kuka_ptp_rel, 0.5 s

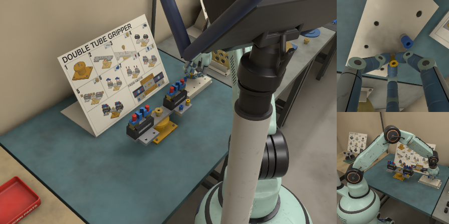R joints 48 42 87 26 40 -66, 421 -428 50, 24 0 -97, 97 -2 24, 9, tips 0 -13 146, 11 6 146, -11 6 146. Torso joints 273. Base. Camera -125 570 889, 39 -61 -69, -79 -60 8

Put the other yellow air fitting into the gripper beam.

PTP_REL {A1 0.07, A2 -4.43, A3 1.19, A4 -1.58, A5 2.93, A6 2.04}
GRIP(0.0)
